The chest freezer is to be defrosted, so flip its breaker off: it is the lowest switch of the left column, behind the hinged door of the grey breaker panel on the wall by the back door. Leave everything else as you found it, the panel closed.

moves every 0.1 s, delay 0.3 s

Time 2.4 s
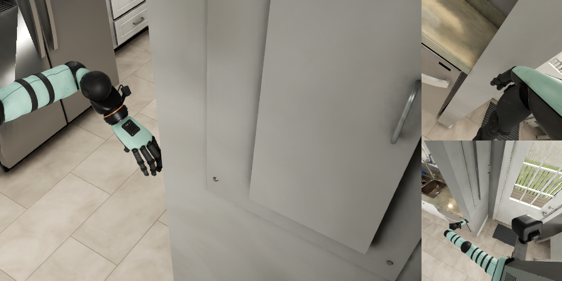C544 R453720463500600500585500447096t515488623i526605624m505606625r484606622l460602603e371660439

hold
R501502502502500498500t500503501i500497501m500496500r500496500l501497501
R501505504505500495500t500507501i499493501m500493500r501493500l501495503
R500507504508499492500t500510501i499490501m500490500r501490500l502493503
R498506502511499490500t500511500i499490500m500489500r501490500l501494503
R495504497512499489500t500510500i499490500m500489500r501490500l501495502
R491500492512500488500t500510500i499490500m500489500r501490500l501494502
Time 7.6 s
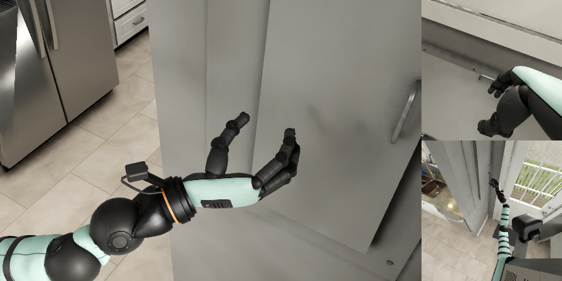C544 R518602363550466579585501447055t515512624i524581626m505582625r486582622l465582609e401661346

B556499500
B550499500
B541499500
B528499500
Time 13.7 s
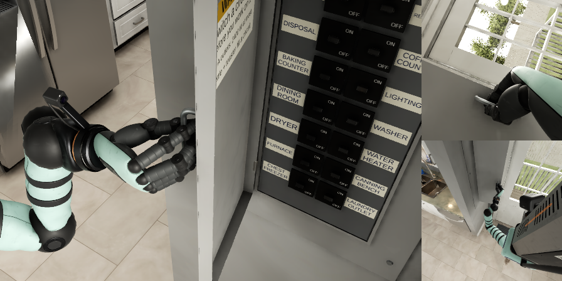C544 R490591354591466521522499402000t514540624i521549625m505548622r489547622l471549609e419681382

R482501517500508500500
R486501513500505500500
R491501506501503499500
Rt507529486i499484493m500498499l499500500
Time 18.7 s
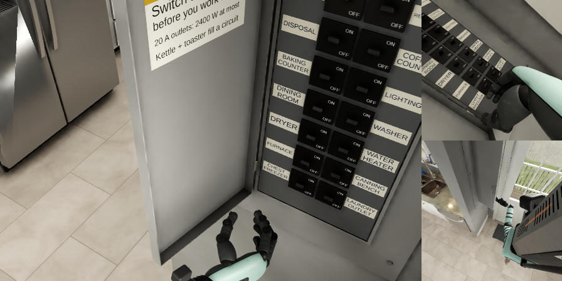C544 R515659369505499600600499495028t515525624i522568626m505568625r487569622l467569609e417688323

hold
Rt508503501i501507500m500502501
Rt533519495i502525500m500518504r499508502l499502500
Rt549538482i505553489m500541502r498523502l498510500
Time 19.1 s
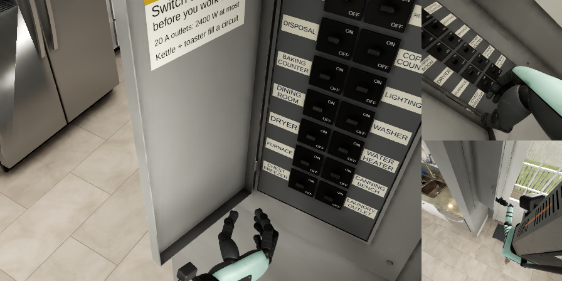C544 R515660369503500600600500497028t515525624i522568626m505568625r487569622l467569609e419687323

Rt542554465i506561476m500568487r495553492l493532493
Rt512558457i505544476m500563476r494562477l491541484
Rt490543468m500541475r496544478l492537479
Rt492519485i501507493m500515486l495520485
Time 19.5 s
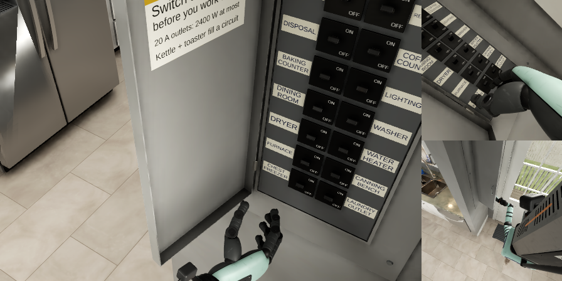C544 R515660369503500600600500497038t558550615i526608622m505598629r486585624l466576609e419687323

Rt493506497i500501500m500500499r500504497l498510491
Rt496495507i499491508m500464520r501486510l500500501
Rt489488514i498483514m500411511r506439518l506473515
Rt481482516i497478516m500397466r508404487l515430506
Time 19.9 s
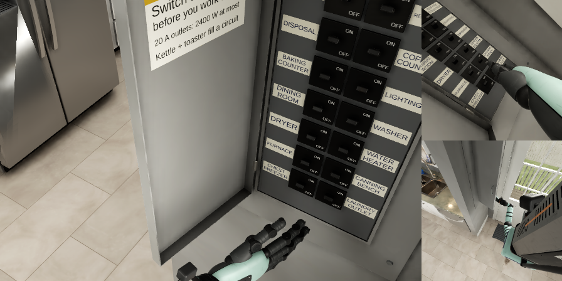C544 R515660369503500600600500497031t561600577i530640601m505651604r480639602l457618589e419687323

Rt478485510i498481511m500431440r506419447l516422469
Rt483488507l510449454
Rt492494501i499493503
Rt497497502m500500495r500500493
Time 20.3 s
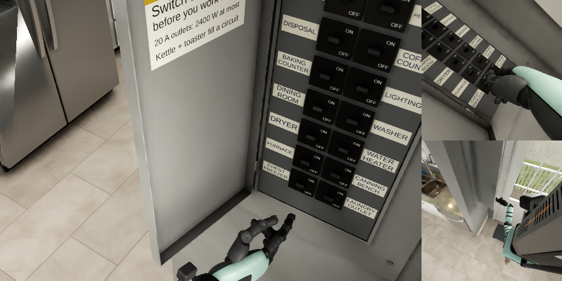C544 R515660369503500600600500497000t546587592i528621616m505547598r488556608l468567602e419687323

R500500501r500501494l500500495
R504496506t499499500l500501496
R510490513
R514487519
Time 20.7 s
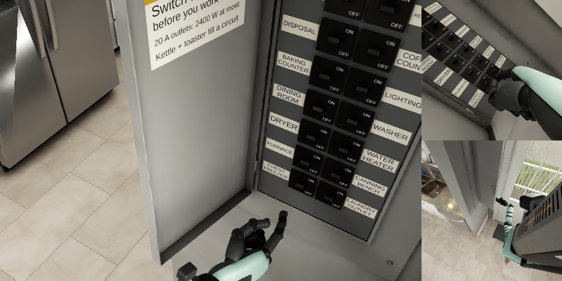C544 R515660369503500600600500497000t533578596i527611621m505540565r489537563l473535558e419687323

R516489522t500500499
R515492522
R513495519
R510499514
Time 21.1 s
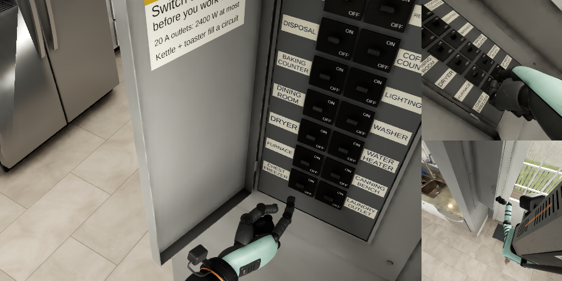C544 R520656376503500600600500497000t533578595i526610621m505540564r489538558l473536555e422684325

R507502510
R504505506
R502507503
R500509501
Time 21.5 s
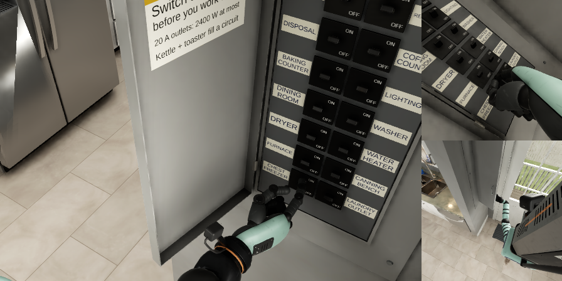C544 R525654384503500600600500497000t533578594i526610621m505540564r489538558l473536555e426680330

R500509500
R500509500
R500511500
R499511500
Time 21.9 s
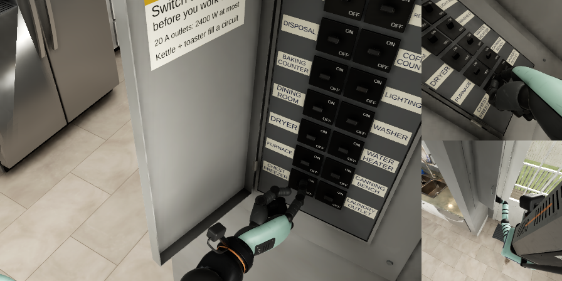C544 R526657385503500600600500497000t533578594i526611621m505540564r489538558l473536555e426680331

hold
Ri500499500
hold
hold
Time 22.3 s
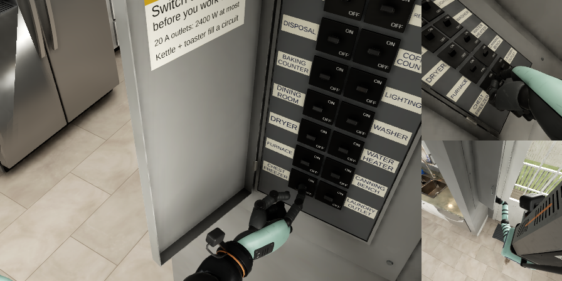C544 R526660385504500600600499496000t533578594i527611621m505540564r489538558l473536555e425682331

R497500495i500499501
R492496488
R486493477500501500500
R480495469501502499500
R476499465503506496500
R475498465504510492500
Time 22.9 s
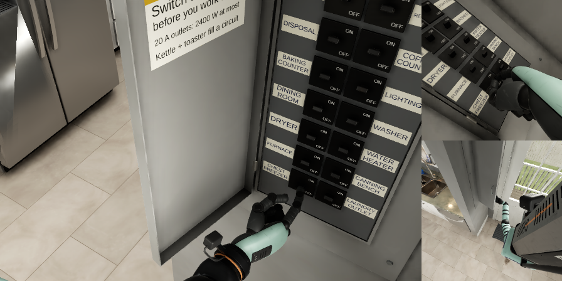C544 R524659382504500600600500496000t533578594i526610621m505540564r489538558l473536555e424682330

R473498467505512491500
R473497469505514491500
R472498471506515492500
R472497472506514492500
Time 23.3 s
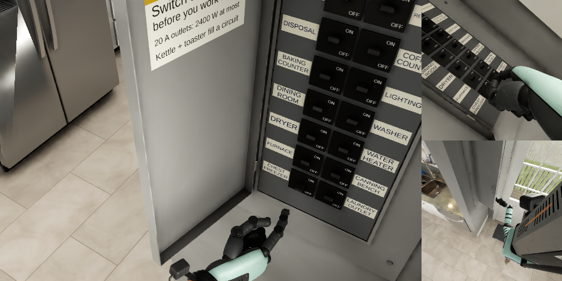C544 R514657367513496599599493487000t533578594i526610622m505540564r489538558l473536555e413693325

R472497474505514492500
R471497477505515492500
R470497481506515492500
R470497486506515493500
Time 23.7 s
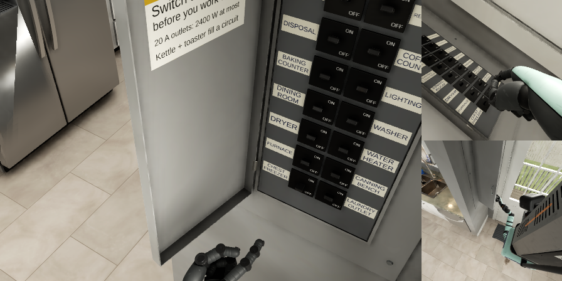C544 R503656354534486593592483464000t533578594i526610622m505540564r489538558l473536555e395706327

R470496493505515493500
R470495500505515492500
R468494508505515492500
R465493517505515493500
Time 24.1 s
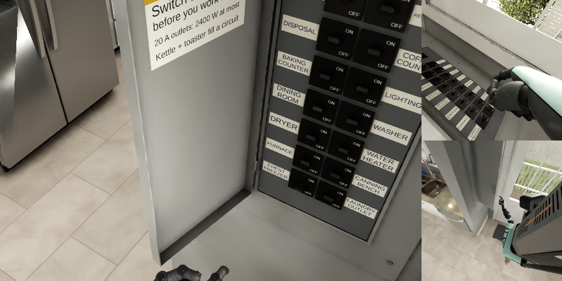C544 R490654344552475581579477443000t533578594i526610622m505540564r489538558l473536555e377715335

R467493523505514494500
R471493525504512496500
R473493525503510496500
R476493527503509496500
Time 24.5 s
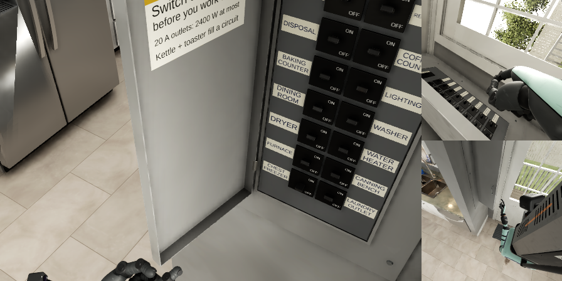C544 R476650347566463566560473425000t533578594i526610622m505540564r489538558l473536555e357720346

R479491529502508497500
R481490530502507498500
R486491532503507499500
R492491534504508500500
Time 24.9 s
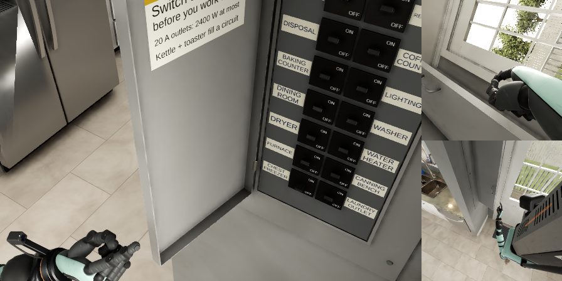C544 R464647357574456552545474414000t533578594i526610622m505540564r489538558l473536555e345720346

R495490535504508500500
R504488537505509503500
R516485539507511507500
R525483533509510509500
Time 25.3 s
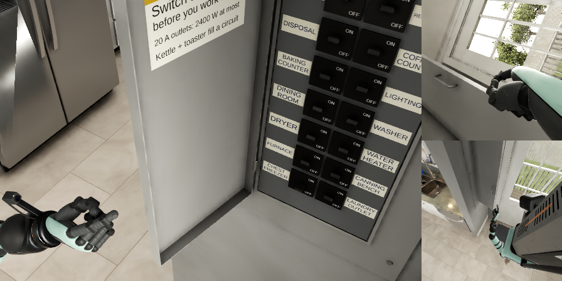C544 R457643370579453541534478409000t533578594i526610622m505540564r489538558l473536555e351720347

R530484523509509510500
R528488513507506509500
R522491507505504507500
R512496502502502505500
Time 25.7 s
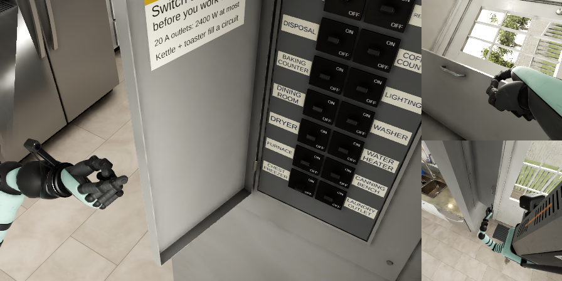C544 R463637384587457523521490403000t533578594i526610622m505540564r489538558l473536555e369715371

R504498500501501502500
R500500499
hold
hold
